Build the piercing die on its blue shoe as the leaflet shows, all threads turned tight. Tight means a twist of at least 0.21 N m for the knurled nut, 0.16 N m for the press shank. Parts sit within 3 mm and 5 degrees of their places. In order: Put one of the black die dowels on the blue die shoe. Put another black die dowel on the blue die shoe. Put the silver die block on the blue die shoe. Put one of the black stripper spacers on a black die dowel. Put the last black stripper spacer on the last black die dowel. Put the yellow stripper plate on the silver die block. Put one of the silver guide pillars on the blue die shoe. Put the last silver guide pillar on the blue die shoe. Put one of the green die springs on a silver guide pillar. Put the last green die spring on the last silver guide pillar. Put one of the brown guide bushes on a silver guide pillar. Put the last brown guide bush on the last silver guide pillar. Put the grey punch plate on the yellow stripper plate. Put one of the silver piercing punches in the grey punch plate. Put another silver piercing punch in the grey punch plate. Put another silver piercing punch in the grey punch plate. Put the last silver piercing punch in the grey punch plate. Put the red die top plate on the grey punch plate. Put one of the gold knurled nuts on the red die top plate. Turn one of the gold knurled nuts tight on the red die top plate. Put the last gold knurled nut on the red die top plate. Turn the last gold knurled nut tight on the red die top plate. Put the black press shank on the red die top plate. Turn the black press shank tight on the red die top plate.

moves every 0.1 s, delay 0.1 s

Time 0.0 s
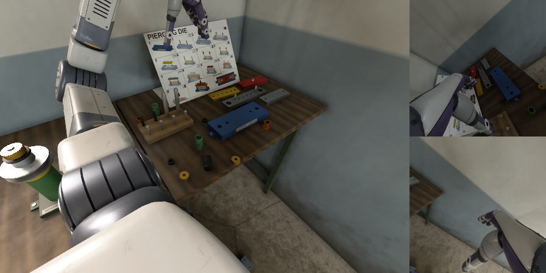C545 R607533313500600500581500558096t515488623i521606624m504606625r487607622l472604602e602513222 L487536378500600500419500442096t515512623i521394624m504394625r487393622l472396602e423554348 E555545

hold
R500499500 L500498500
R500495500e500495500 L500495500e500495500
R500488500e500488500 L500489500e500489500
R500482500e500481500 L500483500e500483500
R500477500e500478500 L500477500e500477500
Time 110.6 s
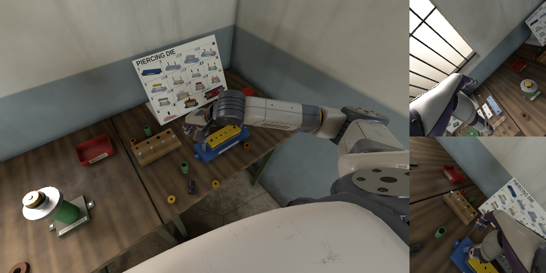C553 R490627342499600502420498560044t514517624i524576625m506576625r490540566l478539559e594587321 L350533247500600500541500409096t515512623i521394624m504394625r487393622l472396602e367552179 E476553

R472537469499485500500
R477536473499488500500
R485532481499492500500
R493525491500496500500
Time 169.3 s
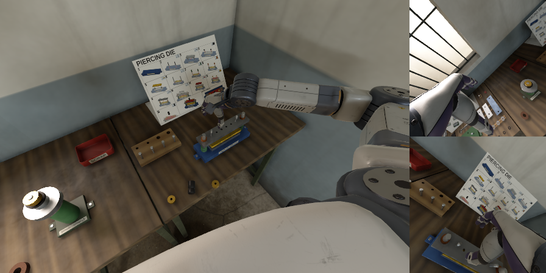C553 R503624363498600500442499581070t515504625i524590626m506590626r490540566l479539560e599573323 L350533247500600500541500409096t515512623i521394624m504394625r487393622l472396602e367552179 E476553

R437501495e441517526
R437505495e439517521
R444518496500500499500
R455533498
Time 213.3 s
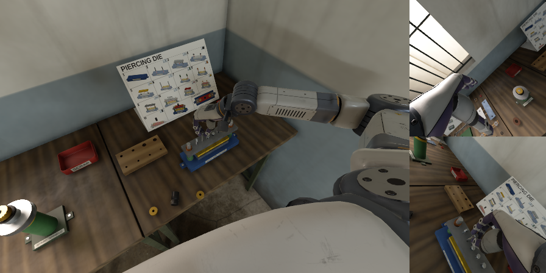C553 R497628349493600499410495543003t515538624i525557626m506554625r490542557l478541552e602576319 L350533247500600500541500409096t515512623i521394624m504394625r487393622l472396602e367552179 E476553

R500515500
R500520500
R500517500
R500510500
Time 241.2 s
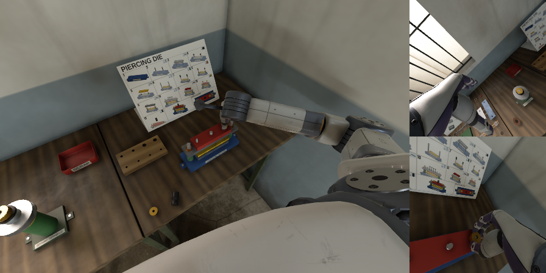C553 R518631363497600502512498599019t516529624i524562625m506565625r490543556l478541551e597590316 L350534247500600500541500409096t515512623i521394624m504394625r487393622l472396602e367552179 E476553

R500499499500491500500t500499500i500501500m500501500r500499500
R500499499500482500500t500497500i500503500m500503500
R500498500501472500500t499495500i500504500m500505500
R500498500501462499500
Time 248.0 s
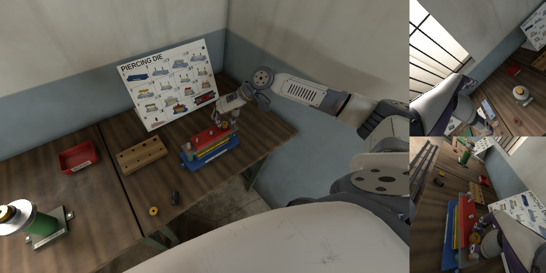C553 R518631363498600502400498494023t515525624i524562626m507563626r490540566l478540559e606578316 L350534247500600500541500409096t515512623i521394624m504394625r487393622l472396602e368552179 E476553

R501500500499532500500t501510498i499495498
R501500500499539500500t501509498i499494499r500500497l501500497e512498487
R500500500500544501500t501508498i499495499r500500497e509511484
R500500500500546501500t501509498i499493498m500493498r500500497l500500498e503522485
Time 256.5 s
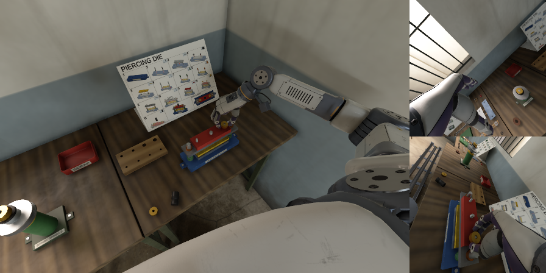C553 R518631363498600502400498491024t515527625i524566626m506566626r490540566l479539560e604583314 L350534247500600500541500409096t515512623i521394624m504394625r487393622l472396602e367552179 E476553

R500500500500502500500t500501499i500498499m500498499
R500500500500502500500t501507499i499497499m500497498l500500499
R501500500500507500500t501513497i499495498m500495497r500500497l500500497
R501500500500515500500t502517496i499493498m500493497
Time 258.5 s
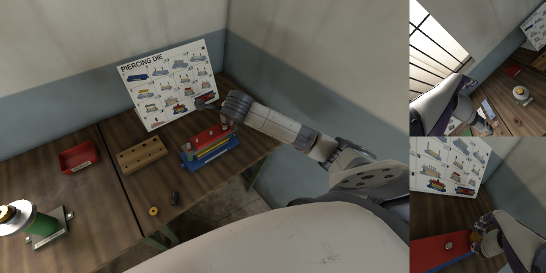C553 R518631363498600502512498599019t515529624i524564626m506563625r490543556l478541551e592604308 L350534247500600500541500409096t515512623i521394624m504394625r487393622l472396602e367552179 E476553

R500499500500496500500t502511497i498493498m500495498
R500499500500491500500t501504499i499497499m500498499
R500498500500482500500t500499500i500501500m500501500
R500497500500473500500t499497500i501503500m500503500
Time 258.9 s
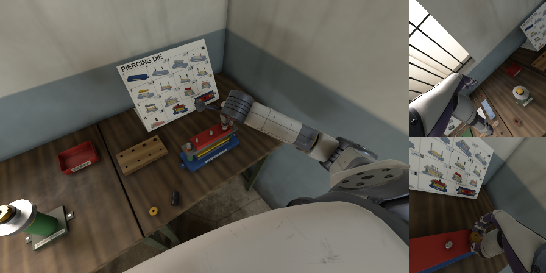C553 R518631363498600502507498600020t516528624i524564626m506563625r490543556l478541551e593603308 L350534247500600500541500409096t515512623i521394624m504394625r487393622l472396602e367552179 E476553

R500498500501463500500t499496500i500505500m500505500
R500499499501457499500t500495500i500506500m500507500r500499502l501498502
R500500499501453499500t500498500i500504500m500505500r500498506l501498505
R500500500501451500500i500501500m500502500r500499504l501498505
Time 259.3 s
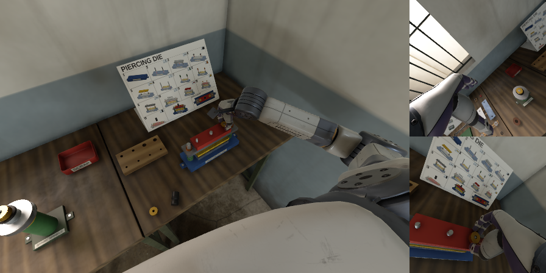C553 R518631363499600502464498593030t515524624i524569626m506568625r490543556l478541551e604594307 L350534247500600500541500409096t515512623i521394624m504394625r487393622l472396602e367552179 E476553

R501500501501451500500r500497504
R501500501500452500500r500498504l500500502
R501500501500452500500l500500502
R500501501500452500500
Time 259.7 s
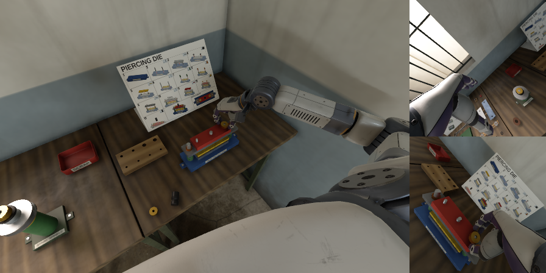C553 R518631363499600502415498553032t515523624i524570626m506570625r490539562l479539556e610583308 L350534247500600500541500409096t515512623i521394624m504394625r487393622l472396602e367552179 E476553

R499502500501457500500r500500502l500500502
R499502500501465501500
R500501500500478500500r500501501
R500500500r500501501
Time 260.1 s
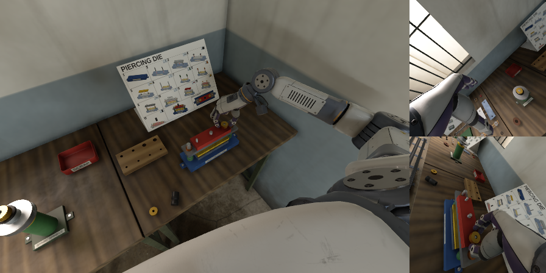C553 R518631363498600502400498499032t515523624i524570626m506570625r490539565l478539559e605585312 L350534247500600500541500409096t515512623i521394624m504394625r487393622l472396602e367552179 E476553

hold
hold
hold
R500501500500501500500t500505500i500493500m500495500
hold
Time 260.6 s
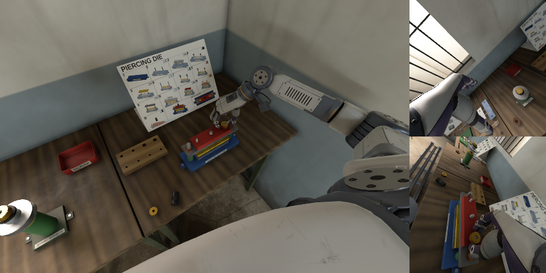C553 R518631363498600502400498491032t515523624i524570626m506570625r490540566l478539559e603585314 L350534247500600500541500409096t515512623i521394624m504394625r487393622l472396602e367552179 E476553

R501500500500502500500t500505500i499493499m501495500
R501500500500502500500t500504500i499493499m501495500
R501500500500502500500t500499500i500498500m500495500
R500500500500503500500t500504499i499496499m500498499r500500499
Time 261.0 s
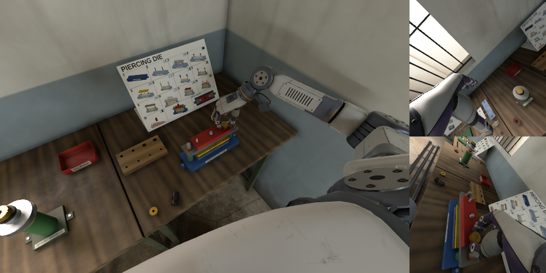C553 R518631363498600502400498493022t515528625i524564626m507565626r490540566l478539559e603585313 L350534247500600500541500409096t515512623i521394624m504394625r487393622l472396602e367552179 E476553

R501500500500511500500t501511497i499494498m499497498r500500497l501501498
R501500500500521500500t502516496i499492497m500495497
R501500500500533501500t502510497i499494498m500497498r500500497l501500497
R500500500499542501500m500496498r500500497l500500498e515495486
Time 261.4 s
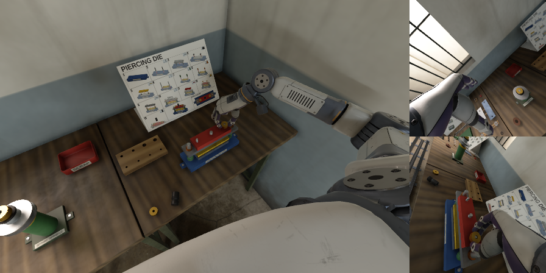C553 R518632363499600502400498507020t514529624i524564626m506564625r490540564l479540558e606584312 L350534247500600500541500409096t515512623i521394624m504394625r487393622l472396602e367552179 E476553

R500500500499546501500t502510497i498492498m500495498r500500497l500500498
R500500500499547501500t502512497i498491497m500494498r500500497l500500498
R500500500499548501500r500500497l500501498
R500500500500550501500t503512497l500501498
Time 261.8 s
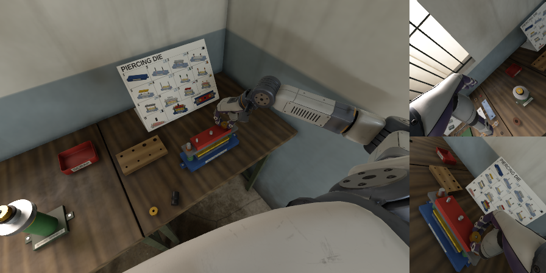C553 R518632363499600501419498559020t514529624i524564626m507564625r490540560l479540555e610584307 L350534247500600500541500409096t515512623i521394624m504394625r487393622l472396602e367552179 E476553

R500499500500552501500r500501498l500501498
R500499500499552501500m499494498l500501498
R500499500499547501500
R500499500499539500500r499501499l500501499
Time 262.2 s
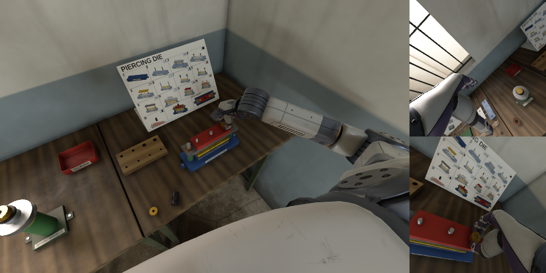C553 R518632363498600502473498596020t515529624i524564625m506564625r491541558l478541552e603595307 L350534247500600500541500409096t515512623i521394624m504394625r487393622l472396602e367552179 E476553

R500499500500526499500
R500499500500513499500m500496499r500501499
Rt502509498i499493498m500498499r500501499
hold
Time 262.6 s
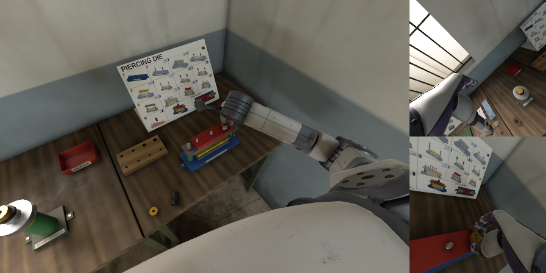C553 R518632363498600502512498599020t515529624i524564625m506563625r490542557l478542551e593604308 L350534247500600500541500409096t515512623i521394624m504394625r487393622l472396602e368552179 E476553

Rr500501499
R500499500500498500500t501506499i499496499
R500499500500495500500t500502500i500499500m500499500
R500499500500489500500t500499500i500502500m500502500r500499500
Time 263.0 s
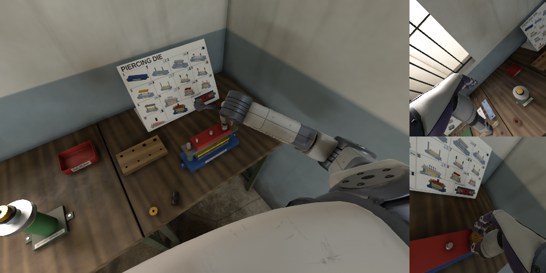C553 R518631363498600502511498599021t515528624i524564625m506563625r490543556l478542551e592604309 L350534247500600500541500409096t515512623i521394624m504394625r487393622l472396602e367552179 E476553

R501498499500481500500t500497500i500504500m500504500
R500498499500471499500t500496500i500504500m500505500
R500498500501462499500i500503500
R500500500501455500500i500503500r500500503l500500502
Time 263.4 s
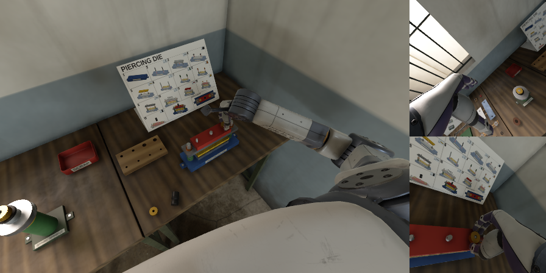C553 R518631363499600502482498598029t515524624i525568626m506568625r490542556l478542551e598599308 L350534247500600500541500409096t515512623i521394624m504394625r487393622l472396602e367552179 E476553

R501500500500452500500i499502500m500501501r500499503l501498505
R501500500500452500500r500499507l501497504
R500499501501451500500m501501500l500498504
R500500501501452500500r500499504l500500503
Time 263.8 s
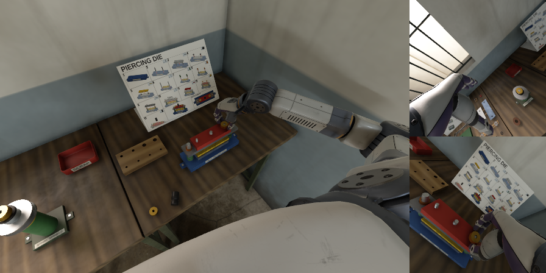C553 R518631363499600502428498569032t515523624i524570626m506569626r490541562l479540556e609586307 L350534247500600500541500409096t515512623i521394624m504394625r487393622l472396602e367552179 E476553

R500501501501451500500r500500502l500500503
R500501500500453500500r500500502
R499502500500458500500
R499502500500467500500
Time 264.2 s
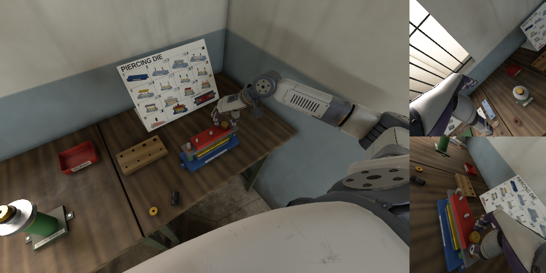C553 R518631363499600502401498514032t515523625i524570626m507570625r490540565l478539559e608583310 L350534247500600500541500409096t515512623i521394624m504394625r487393622l472396602e367552179 E476553

R500501500500481500500
R500500499r500500501
hold
hold
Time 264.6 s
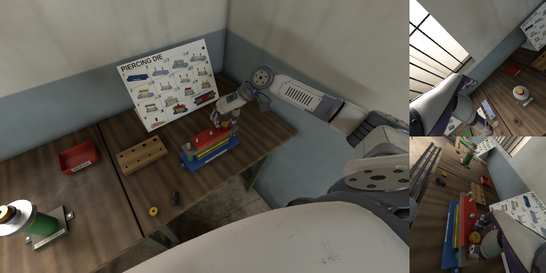C553 R518631363498600502400498490032t515523624i524570626m507570625r490540566l478539559e603585314 L350534247500600500541500409096t515512623i521394624m504394625r487393622l472396602e367552179 E476553

hold
hold
hold
R500501501
hold
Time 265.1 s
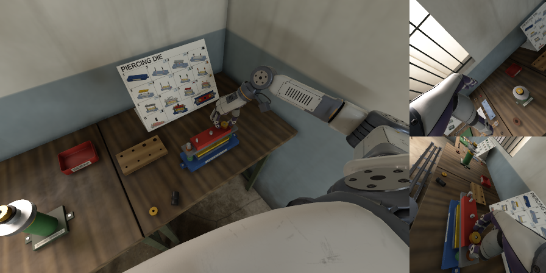C553 R518631363498600502400498491032t515523625i524570626m507570625r490540566l478539559e603585314 L350534247500600500541500409096t515512623i521394624m504394625r487393622l472396602e367552179 E476553

hold
hold
R501500500500501500500t500506500i500494500m500495500
hold
R501500500500502500500t500505500i500494500m500495500
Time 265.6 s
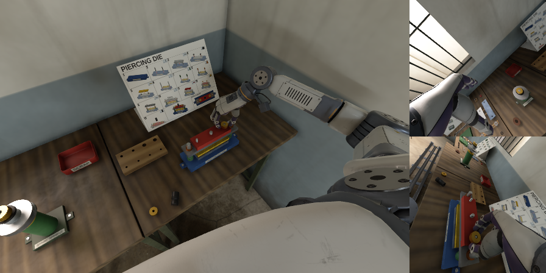C553 R518632363498600502400498491026t515526625i524567626m507567625r490540566l478539559e603585314 L350534247500600500541500409096t515512623i521394624m504394625r487393622l472396602e367552179 E476553

R500500500500502500500t500505500i500499500m499500500
R500500500500502500500t500503499i500497499m500498499
R500500500500503500500t501508497i499495498m500496498r500500498l501500499
R500500500500511500500t501513496i499492498m500493498r500500497l501500497
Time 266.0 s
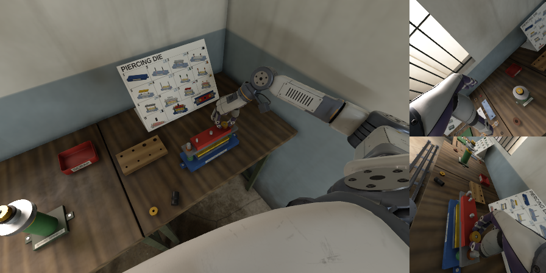C553 R518632363498600502400498494022t515529625i524565626m506566625r490540566l478539559e604585313 L350534247500600500541500409096t515512623i521394624m504394625r487393622l472396602e367552179 E476553

R500500500500521501500t501514496
R500499500500533501500r500500497l501500498
R500500500499542501500i498493498m500494498r500500497l500500498e515497485
R500500500499546501500l500500498
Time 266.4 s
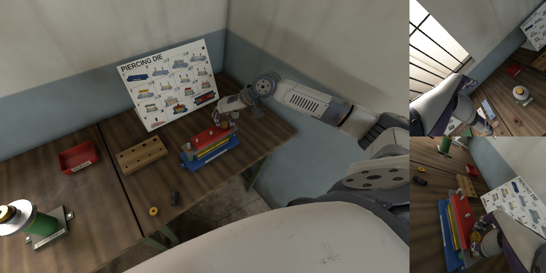C553 R518632363498600502403498525020t514530624i524564626m506565625r491540562l479539556e607583311 L350534247500600500541500409096t515512623i521394624m504394625r487393622l472396602e367552179 E476553

R500500500499547501500t502513497r500500497l500500498
R500500500499548501500
R500500501499550501500i499492498r499500497l500501498
R500500501500552501500
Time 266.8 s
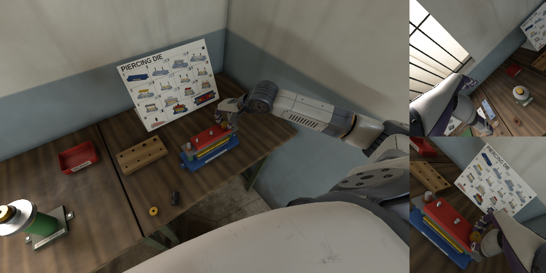C553 R518632363498600501436498577020t514530624i524564626m507565625r491540559l479540554e610585307 L350534247500600500541500409096t515512623i521394624m504394625r487393622l472396602e367552179 E476553

R500500501500552500500
R500499501499547500500t503513496r500501499l500501499
R500499501499539500500
R500500501499526500500
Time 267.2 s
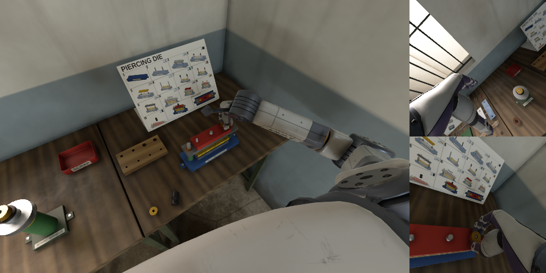C553 R518632363498600502495498600020t515530624i524564626m507565625r490541557l478541552e599599307 L350534247500600500541500409096t515512623i521394624m504394625r487393622l472396602e367552179 E476553

Rr500501499l500501499
R501499500
hold
Rr500502499
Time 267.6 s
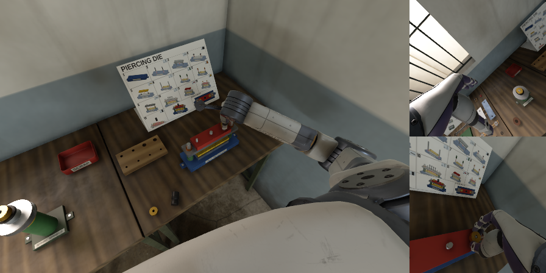C553 R518632363498600502512499599020t516529624i524564626m507564625r490542556l478542551e592604308 L350534247500600500541500409096t515512623i521394624m504394625r487393622l472396602e367552179 E476553

R500499500500499500500t501509498i499495499m500496499r500501500
R500499500500496500500t500502500i500499500m500499500r500499500
R500499500501490500500t500499500i500502500m500502500
R500498500501481499500t500497500i500504500m500504500
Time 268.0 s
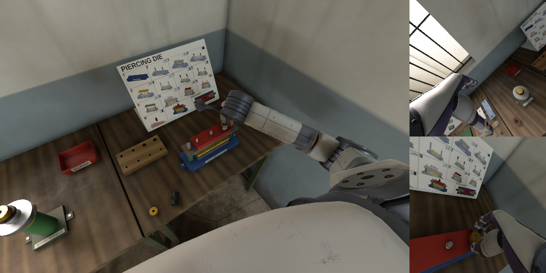C553 R518632363498600502508498600022t516528625i525564626m507565625r490542556l478542551e593604308 L350534247500600500541500409096t515512623i521394624m504394625r487393622l472396602e367552179 E476553

R500498500501471499500t500495500i500506500m500505500r500500501l500499501
R501498500500462499500t499495500r500499502l500498503
R501500500500455500500t499498500i499502500r500499505l500499503
R501500500500452500500l501499505
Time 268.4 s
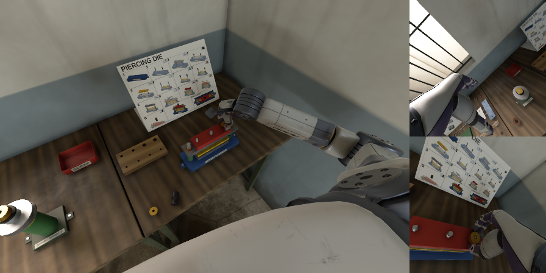C553 R518631363499600502468498595032t515523625i524570626m507570625r490541558l478541553e601596307 L350534247500600500541500409096t515512623i521394624m504394625r487393622l472396602e367552179 E476553

R500500500501451500500
R500499500501451500500r500501504l500500503
R500500500501451500500r500500504l500500502
R500501501500451500500r500500503
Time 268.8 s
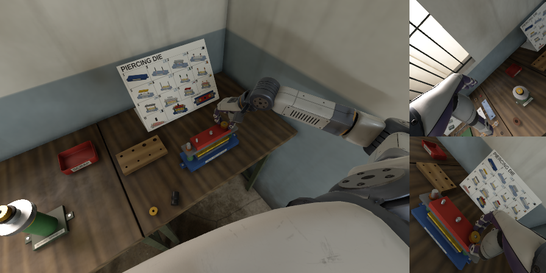C553 R518631363499600502418498557032t515523625i524570626m507570625r490541563l478540557e610584307 L350534247500600500541500409096t515512623i521394624m504394625r487393622l472396602e367552179 E476553

R500502500500453500500r500500502
R499502500500459500500l500500501
R499501500500468501500
R499501500500481500500
